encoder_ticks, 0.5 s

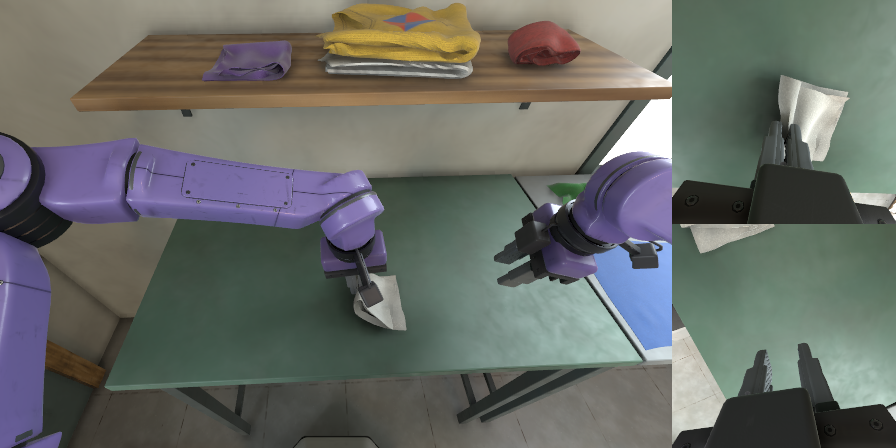R joints 150 87 48 133 -45 -103 -4, 396 -282 112, 20 18 -96, 97 -14 18, 30. L joints 116 18 73 108 87 79 -115, 402 -40 56, 5 -13 -99, 6 -99 13, 7. Torso joints 604. Base. Head 0 48. Camera 129 0 518, 67 0 -74, 0 -100 0
3756,3034,2589,3556,1539,874,1997,30,3372,2252,2878,3282,3036,2952,744,7,604,0,0,2048,2048,2593

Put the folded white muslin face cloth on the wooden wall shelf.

3756,3036,2589,3557,1539,873,1998,30,3405,2249,2899,3274,3051,2985,768,5,604,0,0,2048,2048,2593
